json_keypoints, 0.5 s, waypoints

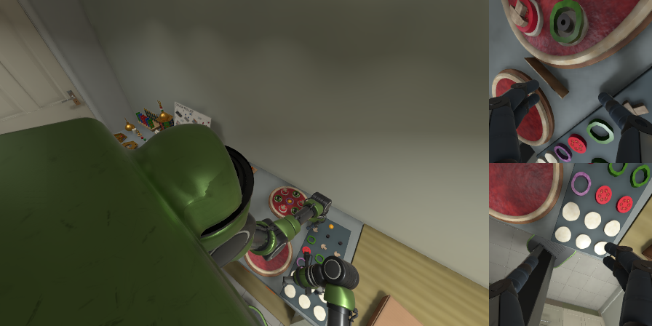R 330 105 1014, 3 -3 -100, 80 -59 4, 100, tips 0 -59 146, 12 58 146, -12 58 147. L 553 325 899, -36 24 -90, 75 -49 -44, 89, tips 0 52 146, 12 -54 147, -12 -55 146. Base. Head 62 45. Camera 71 74 1827, 33 62 -71, 88 -47 0
{"right": {"points": [326.0, 108.1, 1133.4, 281.9, 140.5, 1011.1, 378.0, 69.4, 1016.0], "thumb": [0.0, -58.9, 145.6], "index": [11.5, 58.0, 146.3], "middle": [-11.5, 57.6, 147.0]}, "left": {"points": [596.3, 295.5, 1007.3, 593.9, 298.0, 875.5, 511.6, 351.5, 923.2], "thumb": [0.0, 51.6, 146.0], "index": [11.5, -54.4, 146.5], "middle": [-11.5, -54.7, 146.5]}, "base": [0.0, 0.0, 0.000], "head": [1.082, 0.784]}

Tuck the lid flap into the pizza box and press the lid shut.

{"right": {"points": [326.4, 107.8, 1133.4, 282.4, 140.2, 1011.1, 378.1, 69.4, 1015.9], "thumb": [0.0, -58.8, 145.7], "index": [11.5, 58.5, 147.0], "middle": [-11.5, 57.9, 147.0]}, "left": {"points": [615.1, 279.1, 1008.9, 617.1, 278.4, 874.6, 526.2, 338.0, 927.3], "thumb": [0.0, 62.7, 144.5], "index": [11.5, -54.8, 146.5], "middle": [-11.5, -54.8, 146.4]}}
